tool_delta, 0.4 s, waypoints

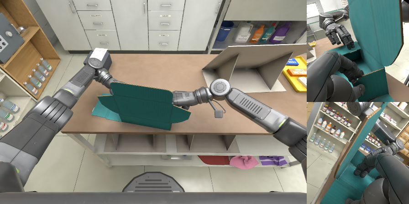R 66 540 313, -44 89 -11, -90 -44 6, 51, tips 17 16 125, 23 80 126, 7 84 125, -10 40 63, -21 39 57. L -133 559 367, 27 81 -52, -89 42 20, 0, tips 15 -41 123, 25 -54 125, 6 -53 124, -10 -43 56, -22 -42 51. Base. Head 0 55. Camera 1454, 0 82 57, 100 0 0

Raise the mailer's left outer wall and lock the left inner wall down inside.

R500490504494501498479t499506499i500494499m500494499r500500500l500500501 L500503506500503499500t498476489i494518491m499515490r500500500l500501500 B500500500
